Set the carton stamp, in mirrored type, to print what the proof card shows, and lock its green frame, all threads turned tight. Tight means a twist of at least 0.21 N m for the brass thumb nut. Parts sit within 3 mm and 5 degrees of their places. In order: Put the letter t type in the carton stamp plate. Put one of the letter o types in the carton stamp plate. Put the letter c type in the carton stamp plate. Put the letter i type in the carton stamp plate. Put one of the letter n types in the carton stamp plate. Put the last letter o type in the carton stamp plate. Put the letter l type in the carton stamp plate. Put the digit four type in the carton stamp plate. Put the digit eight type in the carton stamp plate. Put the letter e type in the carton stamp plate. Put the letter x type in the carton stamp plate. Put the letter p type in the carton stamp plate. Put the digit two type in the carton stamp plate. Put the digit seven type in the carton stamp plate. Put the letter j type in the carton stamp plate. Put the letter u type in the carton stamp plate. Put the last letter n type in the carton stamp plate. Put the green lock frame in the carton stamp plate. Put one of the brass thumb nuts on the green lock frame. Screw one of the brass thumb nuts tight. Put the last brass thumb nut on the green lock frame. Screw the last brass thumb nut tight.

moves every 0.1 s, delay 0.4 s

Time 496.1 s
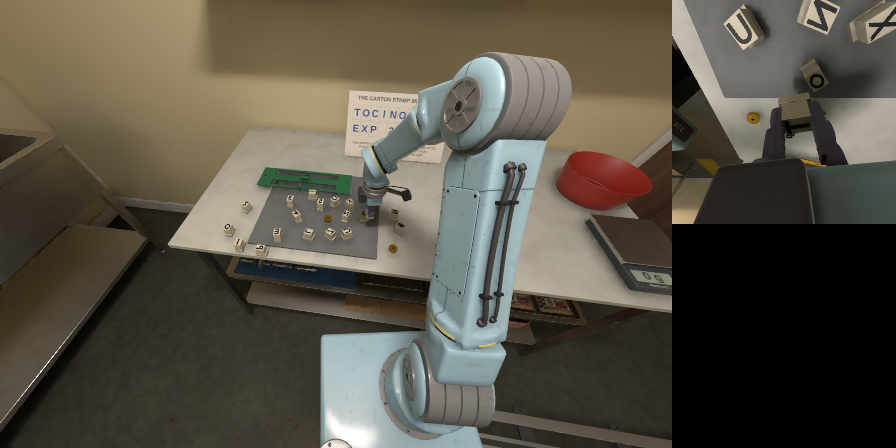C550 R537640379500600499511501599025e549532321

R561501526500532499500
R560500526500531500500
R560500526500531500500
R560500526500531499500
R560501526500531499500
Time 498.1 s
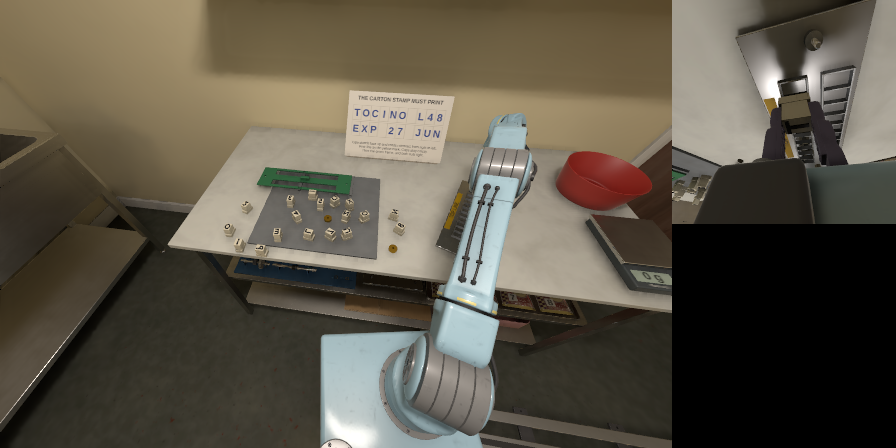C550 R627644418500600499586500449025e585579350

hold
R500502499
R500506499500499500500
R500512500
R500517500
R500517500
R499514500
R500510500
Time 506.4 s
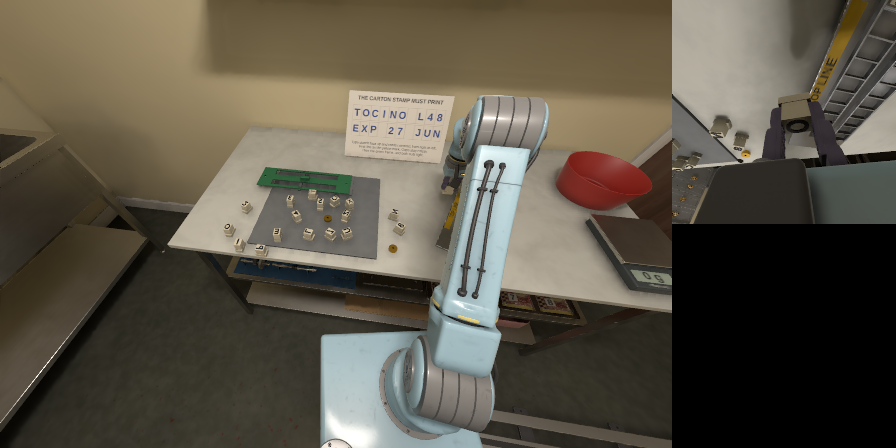C550 R600639405500600500599500483025e570553340

R520508506500514500500
R510508503501511500500
R504506501501507500500
R500503500500503499500
hold
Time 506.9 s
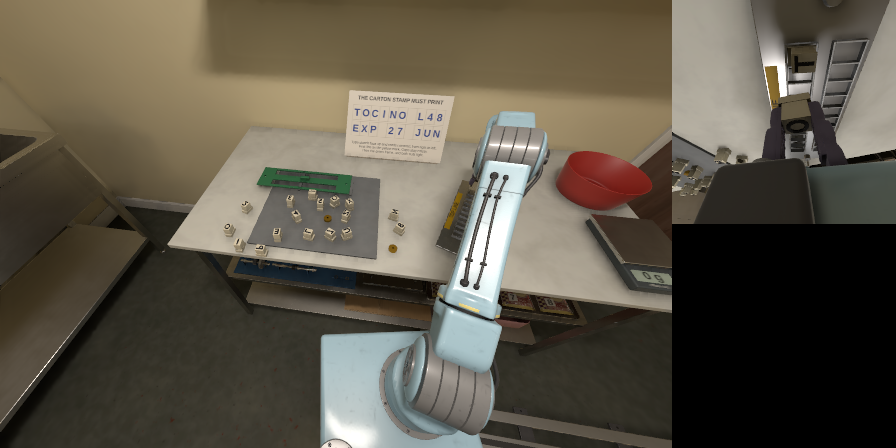C550 R622641411500600499590500457025e580568346

hold
hold
hold
hold
hold
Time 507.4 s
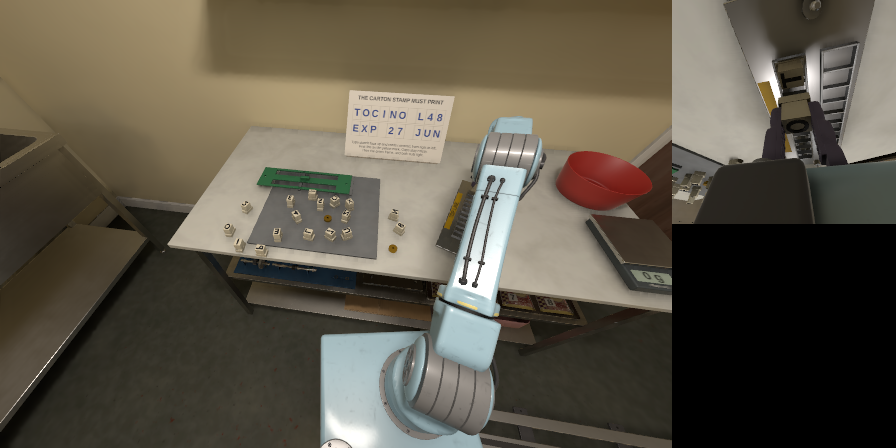C550 R624643412500600500586500449025e581569347

R501502500
R501506500
R501514500
R500520500
R500519500
R500515500
R500510500
R500508500
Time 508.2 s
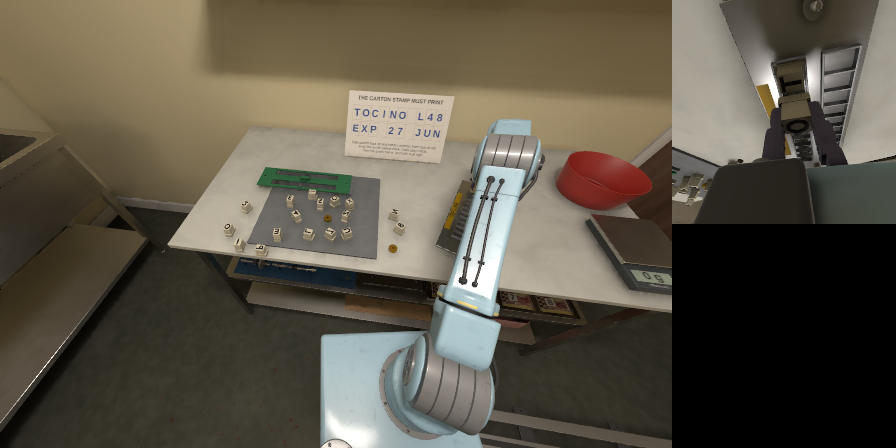C550 R624647412500600500586500450025e581571348

R500505500
hold
hold
R500501500500500500512
hold
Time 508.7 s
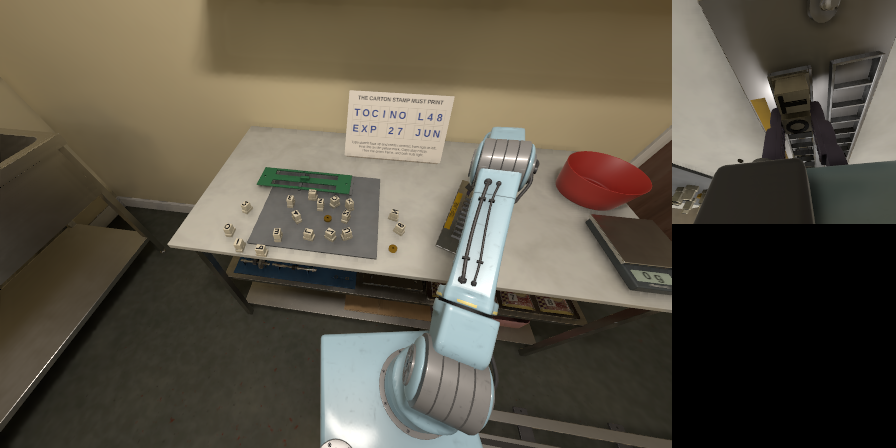C550 R624654412500600500586500449025e582574349

hold
hold
R500500501
R498499502
R496492502
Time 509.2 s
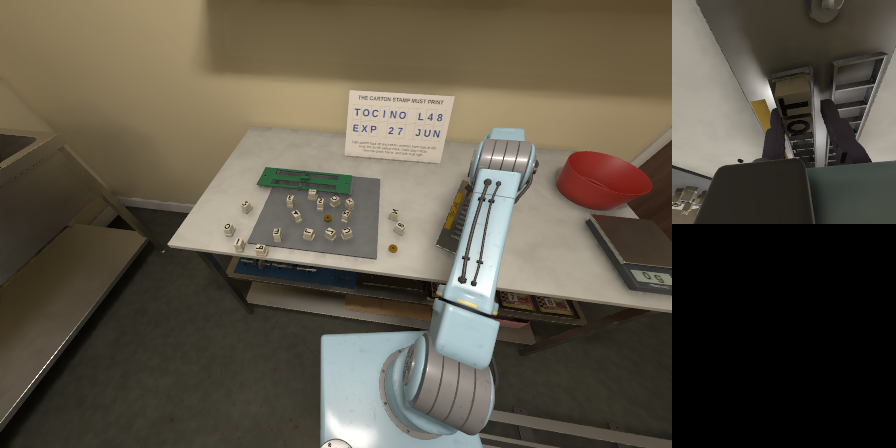C550 R624654412500600500586500449037e582574349

R497482501
R496475500500503500496
R491473500500507501500
R476478499500512501500
R457486498500518500500e463475498
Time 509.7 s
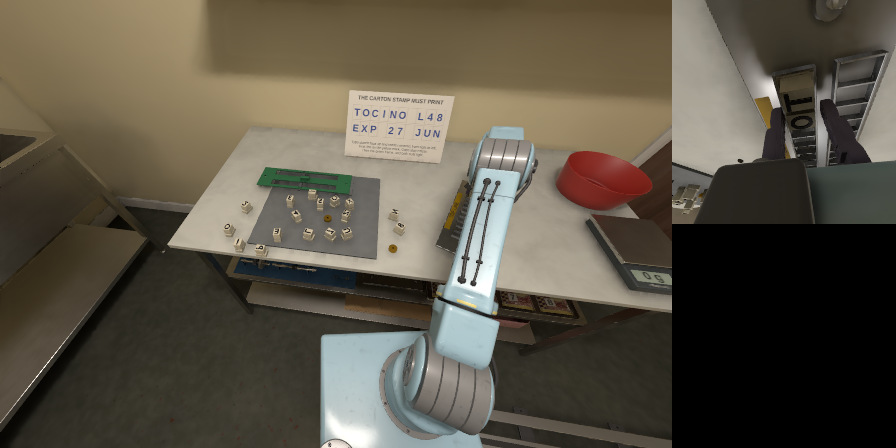C550 R623651412500600500586500449037e581572348

R443494497500522500500
R440498497499523500500
R441500496499523500500
R439500497500522500500
R440500497500522500500
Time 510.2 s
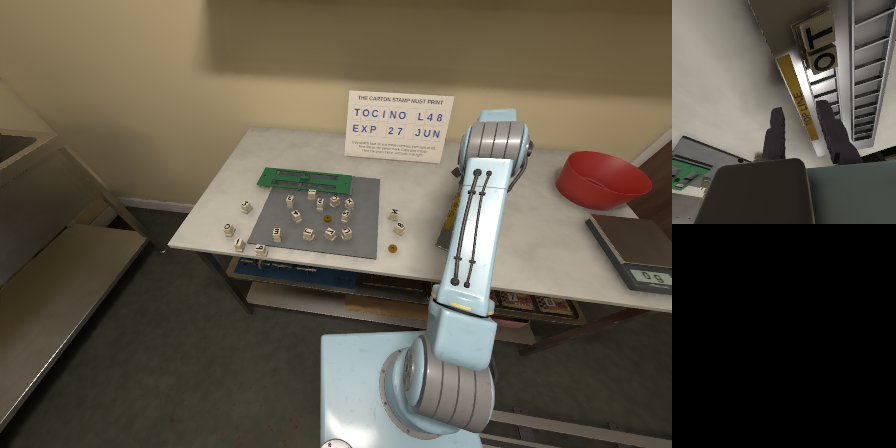C550 R606641412500600501570500428033e566561346

R441500497499522500500
R442500497499522500500
R440500496500522501500
R440500496500522501500
R441500497499522500500
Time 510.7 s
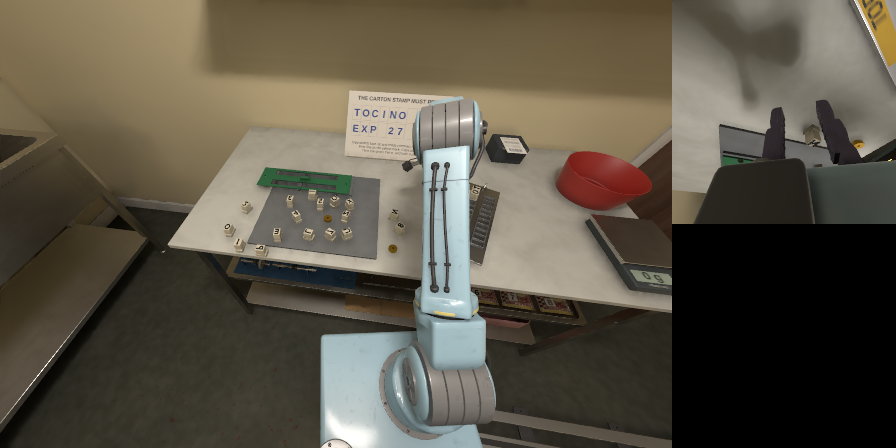C550 R573641410500600500533500406033e542553344

R440500497499522500500
R440500497500522500500
R440500497500523500500
R440501497500523500500
R446503497500522500500e462512489
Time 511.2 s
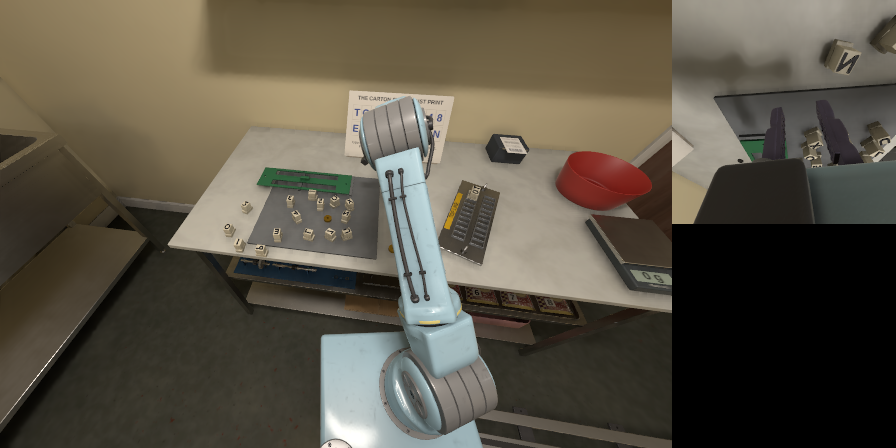C550 R537641408500600500487500401033e519552339

R453506497500522500500e466514491
R464510498500522501500e473515494
R478512499500522501500
R488512499500519500500
R496509500500513500500
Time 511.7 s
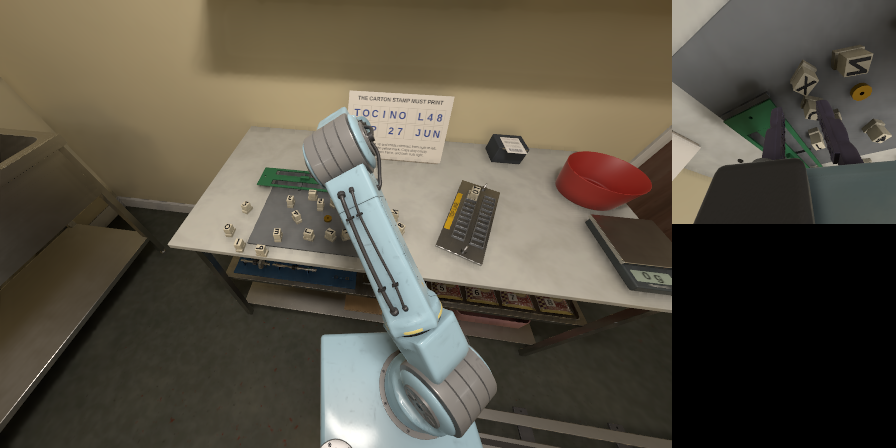C550 R509642406501600500450500414033e498558333

R500505500500508500500
hold
hold
hold
hold
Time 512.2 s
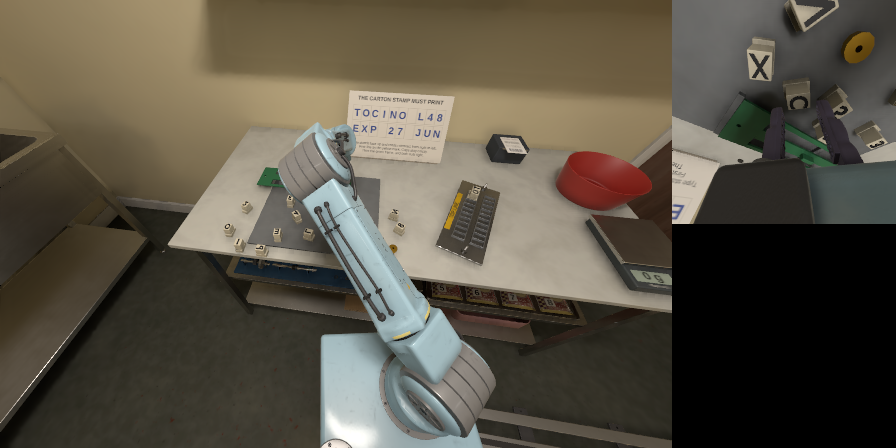C550 R503647406500600500426500433033e491564332

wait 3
R500503499500502500500
R500506497500504500500
R500512498
R500517499
R499516499
R499511498500500500467
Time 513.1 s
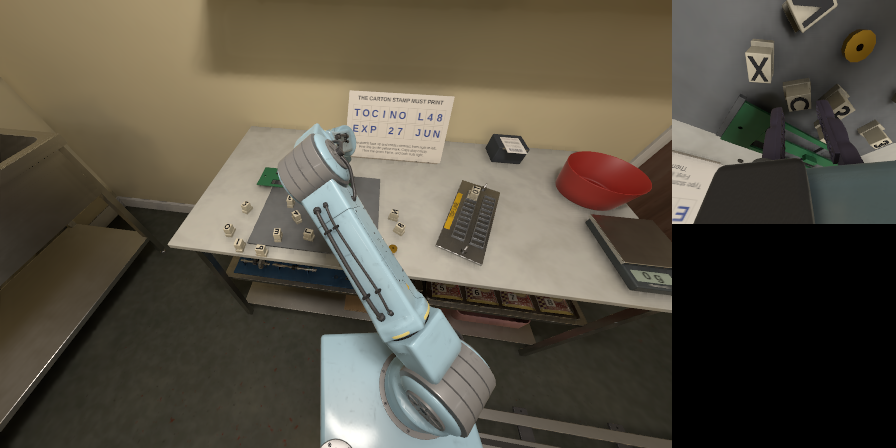C550 R503648406500600500424500434033e490564332

R499505499
hold
hold
hold
hold
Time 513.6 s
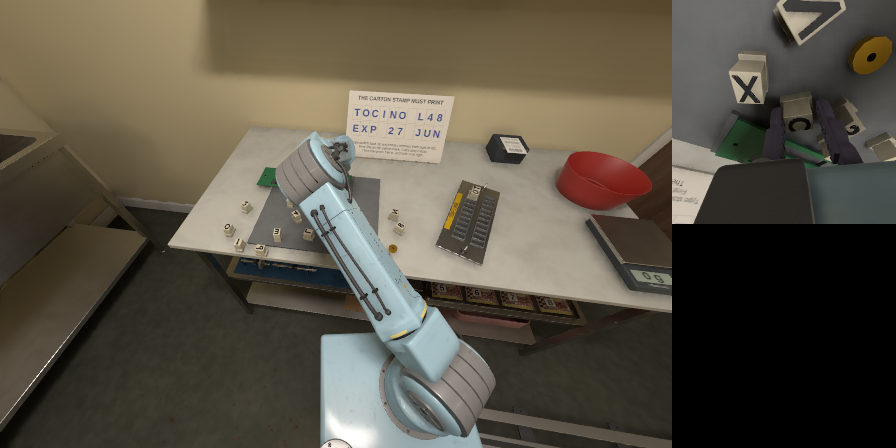C550 R502655405500600500424500435026e489567333

R500499500
R500492500
R500483500
R503471500500496500500
R508465500500492500500
